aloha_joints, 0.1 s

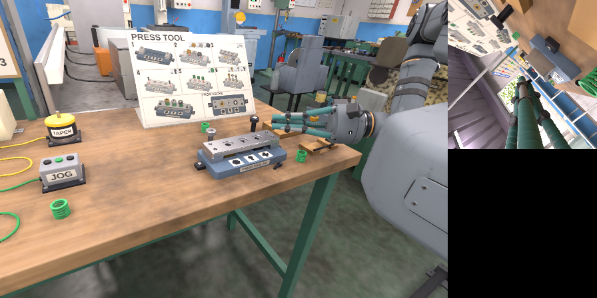R joints 37 18 89 125 53 90 -150, 476 -16 95, 62 78 -11, -7 -8 -99, 11. Torso joints 843. Camera 49 396 335, 74 -45 -50, -48 -87 7
[0.640, 0.316, 1.559, 2.175, 0.924, 1.578, -2.623, 0.09, 0.843]

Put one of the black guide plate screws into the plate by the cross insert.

[0.648, 0.325, 1.593, 2.154, 0.915, 1.586, -2.634, 0.00, 0.843]
